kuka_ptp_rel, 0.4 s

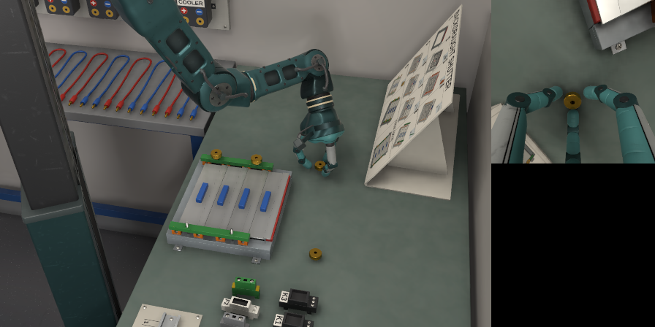R joints -18 19 66 -39 -94 -78, 471 52 16, -1 0 -100, -10 100 0, 37, tips 0 -27 153, 23 13 153, -23 13 152. Torso joints 829. Base. Camera 20 -1009 1022, 18 73 -66, 96 -28 -4

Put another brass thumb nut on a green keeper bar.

PTP_REL {A1 0.00, A2 0.12, A3 -0.31, A4 0.01, A5 0.14, A6 0.12}
GRIP(20.5)
SET_thumb({thumb_x 0.0, thumb_y 11.3, thumb_z -0.4})
SET_index({index_x -9.6, index_y -5.0, index_z 0.5})
SET_middle({middle_x 8.5, middle_y -5.4, middle_z 0.3})
